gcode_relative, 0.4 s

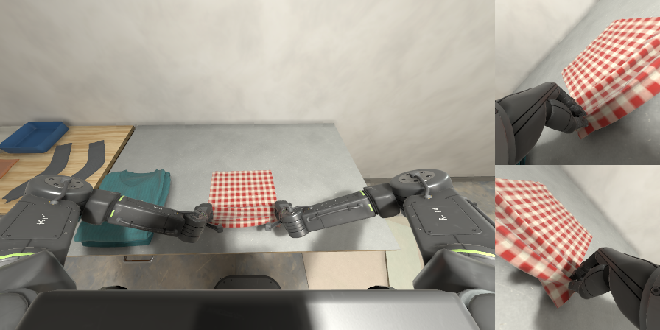R 386 -126 857, -4 -1 -100, 100 6 -4, 0, tips 13 33 104, 18 42 105, 4 38 105, -11 38 102, -23 40 92. L 375 154 858, -4 -1 -100, -100 -3 4, 0, tips 13 -29 105, 18 -41 105, 5 -40 105, -10 -38 102, -23 -40 92. Base. Head 0 52. Camera 129 0 1529, 61 0 -79, 0 -100 0

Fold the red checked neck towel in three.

T1 G91 G1 X-13.1 Y0.0 Z-18.3 A0.0 B-0.4 C0.5 S0.0
T2 G91 G1 X-7.3 Y-1.2 Z-18.4 A0.0 B-0.5 C0.0 S0.0
